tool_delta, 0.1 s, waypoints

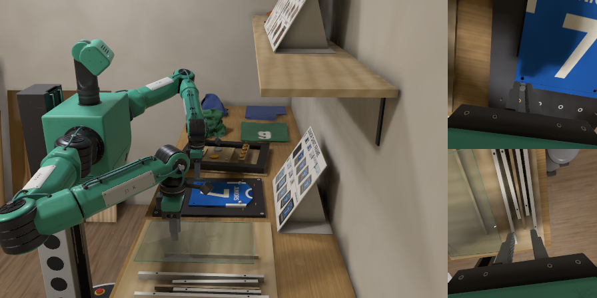R -134 630 1007, 0 100 1, -5 1 -100, 30. L -117 765 1682, -1 100 0, -3 0 -100, 11. Base. Camera 831, 0 36 93, 100 1 0

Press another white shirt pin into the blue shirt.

R500500500 L501501504500500500489 B501500500
